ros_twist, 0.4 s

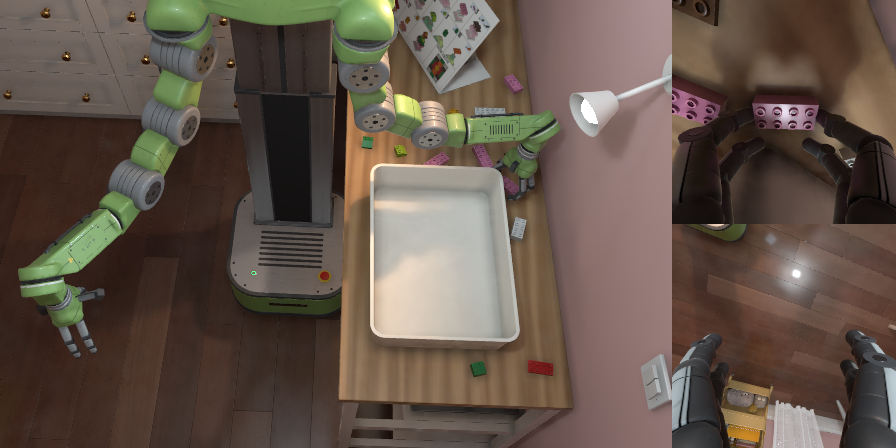R 587 -436 158, 0 0 -100, 94 35 0, 126, tips 18 -74 147, 18 74 147, -18 74 147, -18 -74 147. L 67 649 24, 14 -14 -98, 70 72 0, 60, tips 18 39 146, 18 -37 146, -18 -29 146, -18 29 146. Base. Camera 1098 151 1648, -48 0 -88, -4 100 3

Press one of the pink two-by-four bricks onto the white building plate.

right_twist: {linear: {x: 0.000, y: 0.000, z: 0.000}, angular: {x: 0.00, y: 0.00, z: 0.00}}
right_gripper: {position: 0.126}
right_thumb: {thumb_x: 0.000, thumb_y: 0.000, thumb_z: 0.000}
right_index: {index_x: 0.000, index_y: 0.000, index_z: 0.000}
right_middle: {middle_x: 0.000, middle_y: 0.000, middle_z: 0.000}
right_ring: {ring_x: 0.000, ring_y: 0.000, ring_z: 0.000}
left_twist: {linear: {x: 0.001, y: 0.001, z: 0.047}, angular: {x: 0.00, y: 0.00, z: 0.00}}
left_gripper: {position: 0.046}
left_thumb: {thumb_x: 0.000, thumb_y: -0.002, thumb_z: -0.001}
left_index: {index_x: 0.000, index_y: 0.000, index_z: 0.000}
left_middle: {middle_x: 0.000, middle_y: 0.002, middle_z: -0.001}
left_ring: {ring_x: 0.000, ring_y: -0.004, ring_z: -0.002}
cmd_vel: {linear: {x: 0.000, y: 0.000}, angular: {z: 0.000}}
